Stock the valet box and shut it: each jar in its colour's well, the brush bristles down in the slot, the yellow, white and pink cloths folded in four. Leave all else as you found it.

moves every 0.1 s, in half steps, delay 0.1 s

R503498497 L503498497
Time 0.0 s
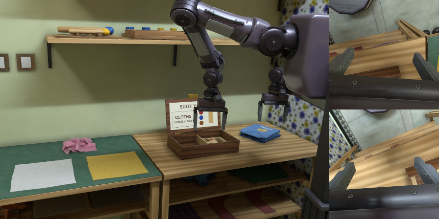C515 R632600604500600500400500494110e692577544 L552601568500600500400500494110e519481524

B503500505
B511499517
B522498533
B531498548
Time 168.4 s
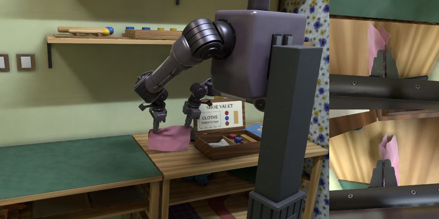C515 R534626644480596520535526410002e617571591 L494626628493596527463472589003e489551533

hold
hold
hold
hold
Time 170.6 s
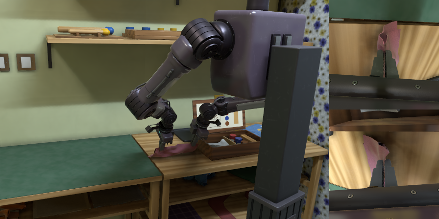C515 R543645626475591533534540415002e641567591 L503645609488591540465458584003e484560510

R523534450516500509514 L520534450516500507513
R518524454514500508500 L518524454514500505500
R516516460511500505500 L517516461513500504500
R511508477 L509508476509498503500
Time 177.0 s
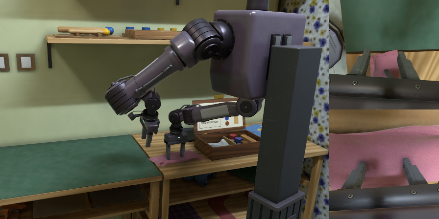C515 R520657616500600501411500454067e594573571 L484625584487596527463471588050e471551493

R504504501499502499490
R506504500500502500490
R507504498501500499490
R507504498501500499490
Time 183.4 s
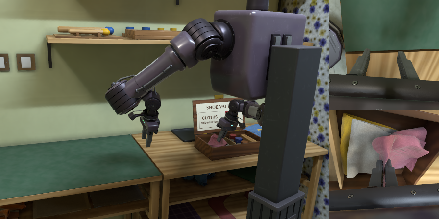C515 R579643643467594512424481437004e611578552 L484625584487596526464471588050e471551493

R544518517499500501500
R527508509
hold
hold
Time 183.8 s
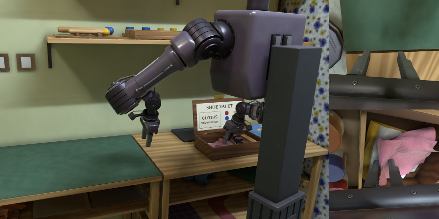C515 R589647647466594510425480438016e612579558 L484625584487596526464471588050e471551493

hold
hold
hold
hold
Re514500505
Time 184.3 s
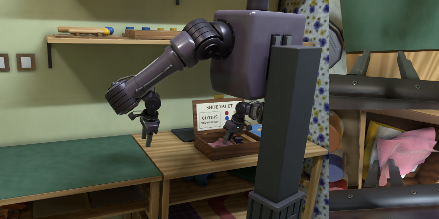C515 R589647647466594510425480438016e612579557 L484625584487596526464471588050e471551493

Re526502508
R504496498e526502511
R511472502e499500513
R518448501
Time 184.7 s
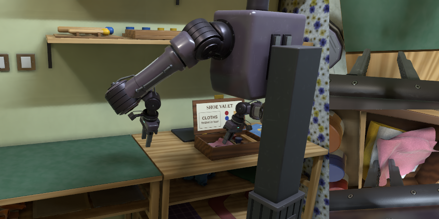C515 R589647647467594510424480438016e616579558 L484625584487596526464471588050e471551493

R513450468
R507472438e477496454
R505514442500500500500e531500452
R503550467
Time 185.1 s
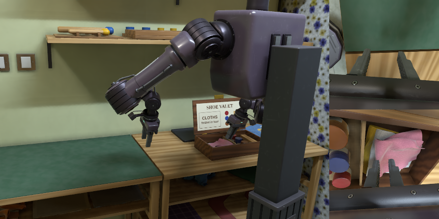C515 R591638641466594511424480438016e609578554 L484625584487596526463471588050e471551493

R505558486
R503542497
R500522500
hold
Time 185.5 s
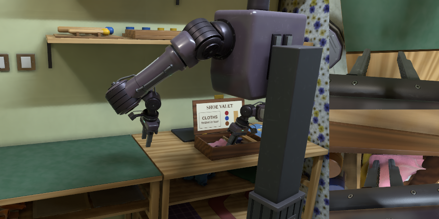C515 R592648636466594510424480438016e619578550 L484625584487596526464471588050e471551493

hold
hold
hold
R497468500
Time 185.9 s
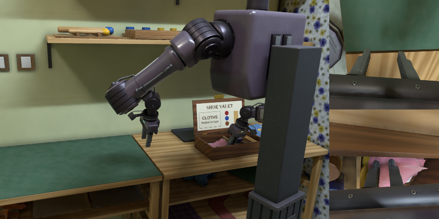C515 R592649636466594511424480438016e620578549 L484625584487596526464471588050e471551493

R489438500
R465426505
R439430509501502499510e457498520
R425448515505512494500e517502502
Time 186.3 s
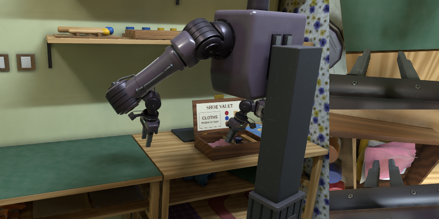C515 R588639637466593511424480438016e612578550 L484625584487596526464471588050e471551493

R421472516510522490500e575504496
R417486515512526490500
R410488514514526488500
R414492512514526488500
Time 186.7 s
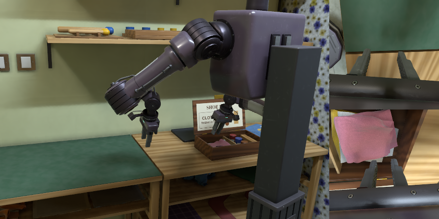C515 R570631641475594521415489448026e623579552 L484625584487596526464471588050e471551493

R428496512511522491500
R452496510507514493500
R479496502504506496500
R497498497503502500500
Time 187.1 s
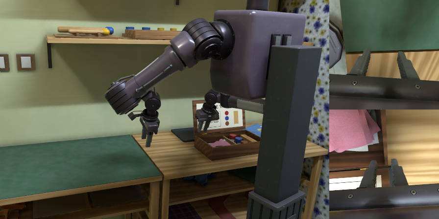C515 R554630644486594531408499461026e631577568 L484625584487596526463471588050e471551493

hold
hold
hold
hold
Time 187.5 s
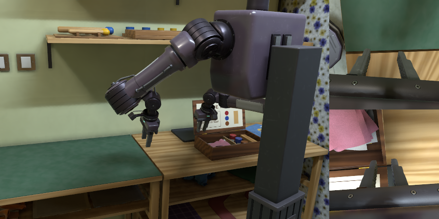C515 R554630643487594532407500462026e632577569 L484625584487596526464471588050e471551493

R501498501
R501498501
hold
hold
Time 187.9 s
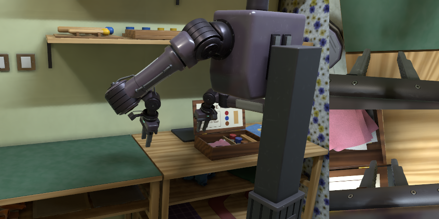C515 R554630644487594532407500462026e632577569 L484625584487596526464471588050e471551493

R503518497
R503538497
R503548497
R503550497
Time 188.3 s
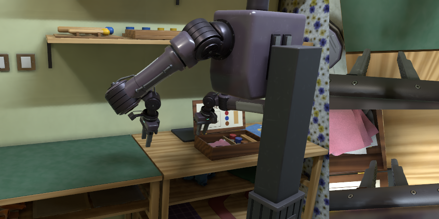C515 R554635644487594532408500462026e632577570 L484625584487596526464471588050e471551493

R503546497
R501536499500500500500
R500518497
hold
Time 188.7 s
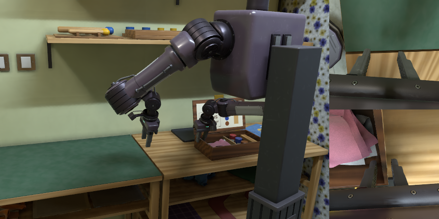C515 R554645644487594532407500462026e632576572 L484625584487596526464471588050e471551493

R501498499
R501498499500500500474
hold
hold
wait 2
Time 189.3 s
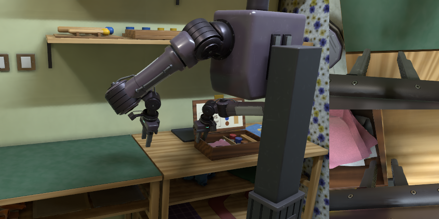C515 R554645643487594532407500462024e632576572 L484625584487596526464471588050e471551493

hold
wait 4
R503498497
hold
hold
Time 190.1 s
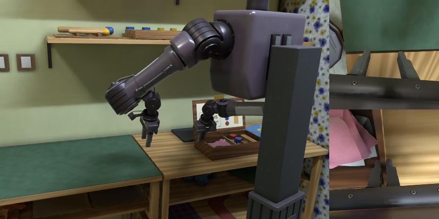C515 R554645643487594532407500462008e632576572 L484625584487596526464471588050e471551493

R489498498
R473498497
R449498496
R431498495
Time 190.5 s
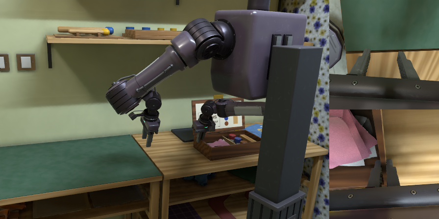C515 R552645643487594532407500463008e631576573 L485625584487596526464471588050e471551493

R414496495
R404494494
R404492494
R408490493501498501500
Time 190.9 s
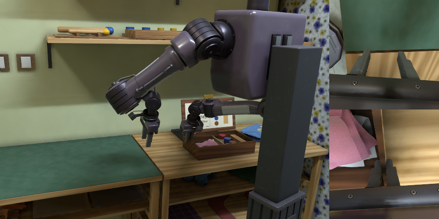C515 R535646643488594531407500464008e619576578 L484625584487596526464471588050e471551493

R421488494
R433488495
R452488496
R465488497
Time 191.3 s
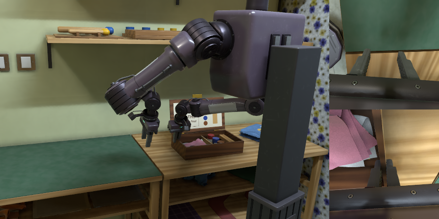C515 R520646643488594531406500465008e606573582 L484625584487596526463471588050e471551493

R479488499
hold
hold
R496490499
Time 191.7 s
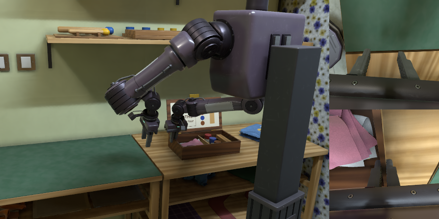C515 R517645642488594531407500464008e602572583 L484625584487596526463471588050e471551493

hold
R496490499501498501512
hold
hold
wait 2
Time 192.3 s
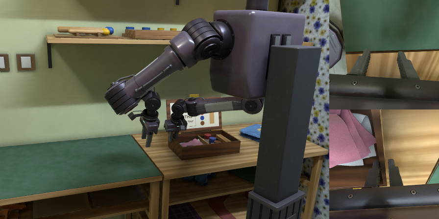C515 R516644643487594531407499464020e602572583 L484625584487596526463471588050e471551493

hold
hold
hold
hold
R504498498
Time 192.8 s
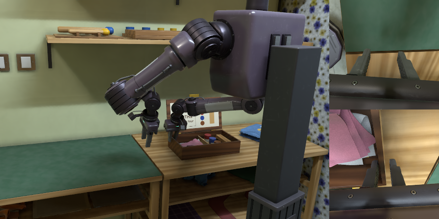C515 R516644642487594532407500464020e602572584 L484625584487596526463471588050e471551493

hold
R503494500
R501466499
R503436500501500501540
R512418508504500501540
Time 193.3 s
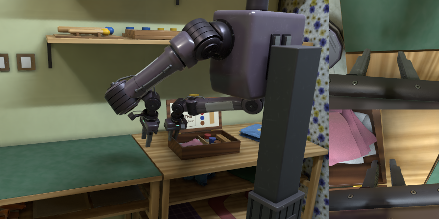C515 R516641642487594532407500464020e603572583 L484625584487596526464471588050e471551493

R526410519511500502540
R542412537524502509540
R555420552536502515540
R564424558540500516540e602476552
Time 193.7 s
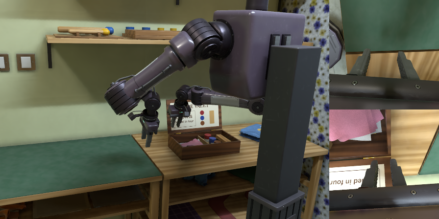C515 R521623647484590541407500464029e612573585 L484625584487596527463471588050e471551493

R565422559540500516536e601464557
R564420558540500516500e592454554
R561418555540502516500
R562418553540502516500
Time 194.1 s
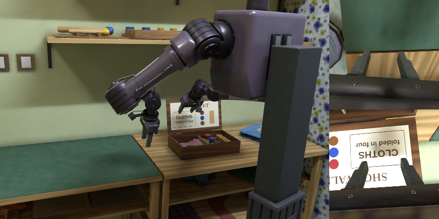C515 R535606660475571566407500464060e635566597 L484625584487596526464471588050e471551493

R561420552539500514500
R554430545533500512500
R541446533527502509500
R523470516
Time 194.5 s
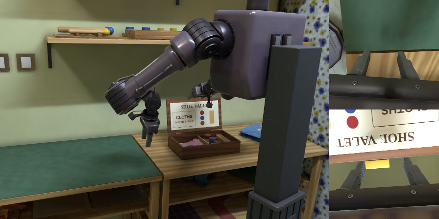C515 R547589671468547582407500464078e650554604 L484625584487596526464471588050e471551493

R507490504504500501500
hold
hold
R500498497
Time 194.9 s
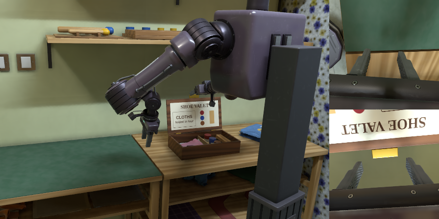C515 R550585673468541585406500465080e653551605 L484625584487596526464471588050e471551493

hold
hold
R491510521
R480522544503500500500
R479526549
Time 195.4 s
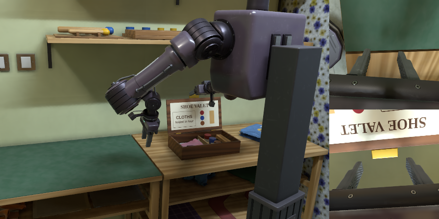C515 R549586675468541585406500465080e651552605 L484625584487596526464471588050e471551493

R481522540500500500500
R491510521
hold
hold
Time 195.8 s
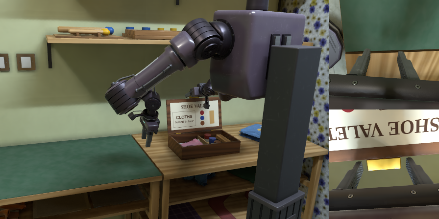C515 R545591684468541586406500465080e645555606 L484625584487596526464471588050e471551493

R503498497500500500475
hold
hold
hold
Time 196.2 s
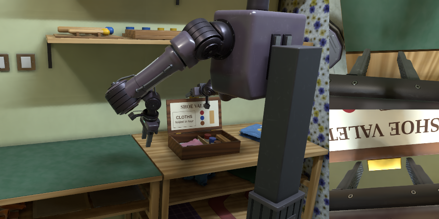C515 R546591684468541586406500465080e646555606 L484625584487596526464471588050e471551493

hold
hold
hold
hold
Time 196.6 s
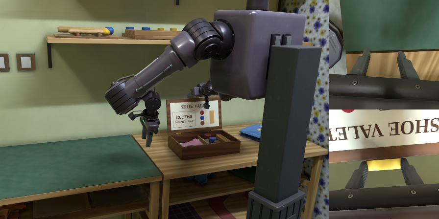C515 R546591684468541586406500465060e646555606 L484625584487596526464471588050e471551493

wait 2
R507494484497500500500
R512492470494500497500e516492501
R520490450490500496500e524488498
R525492433487500496500e532488492
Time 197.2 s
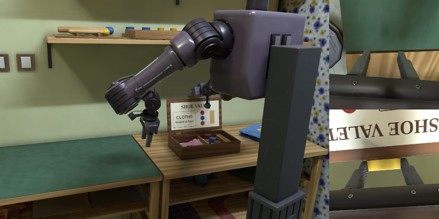C515 R547590682468542585406500465060e648554605 L484625584487596526464471588050e471551493

R532498417484500493500
R536506407480500492500
R537518403480500492500
R535528404480500492500
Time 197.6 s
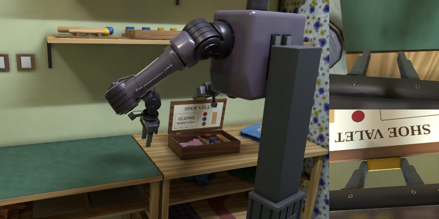C515 R553590665470553579406500465060e656551603 L484625584487596526464471588050e471551493

R534540408480500492500
R531548414480500492500
R530560418480500492500e515504481
R527568421479500491500e511510477
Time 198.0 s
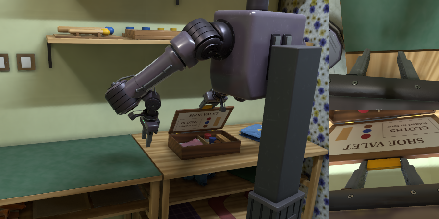C515 R560598645473565571406500465060e662549600 L484625584487596526463471588050e471551493

R525576430479500491500e508518469
R521582437480500492500e503526462
R518588449480500492500e502532455
R514590456480500492500
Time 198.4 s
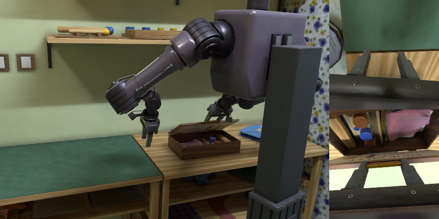C515 R566615630477577560406500465060e664551594 L484625584487596526464471588050e471551493

R510578469481500493500
R506566479484500493500
R502548489489500495500
R501532493491500497500
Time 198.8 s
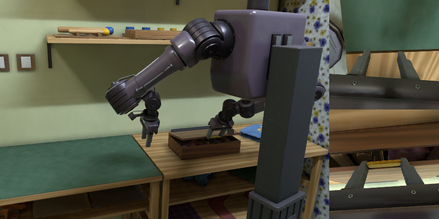C515 R568632624481584550406500465060e664557585 L484625584487596526464471588050e471551493

R500520497
R500514497496500499500
R499508499
R499506499
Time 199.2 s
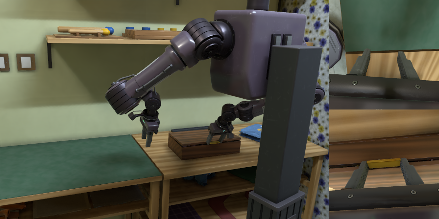C515 R569637623482586547406500465060e662560583 L484625584487596526464471588050e471551493

R499504499
R499504499
R499504499497500500500
R499506499496500499500
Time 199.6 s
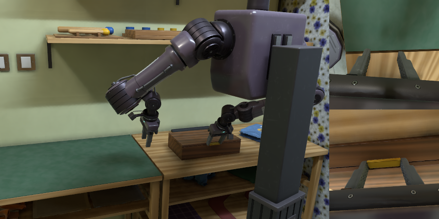C515 R569639623482587547406500465060e662560582 L484625584487596526464471588050e471551493

R499508499
R499510499
R499512499
hold
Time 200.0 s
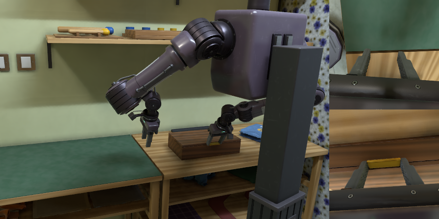C515 R569639623483587546406500465060e662560582 L484625584487596527464471588050e471551493

hold
R500500500500500500500
hold
hold
hold
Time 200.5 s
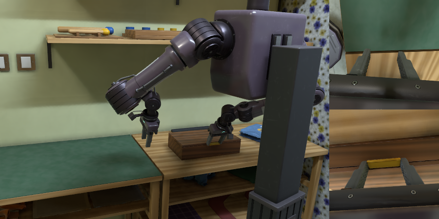C515 R569639623483587546406500465060e662560582 L484625584487596526464471588050e471551493

R501498499
hold
hold
hold
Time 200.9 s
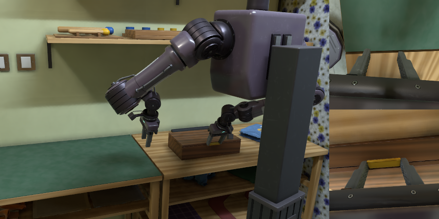C515 R569638623483587546406500465060e662560582 L484625584487596526463471588050e471551493

R501498499500500500514
hold
hold
hold
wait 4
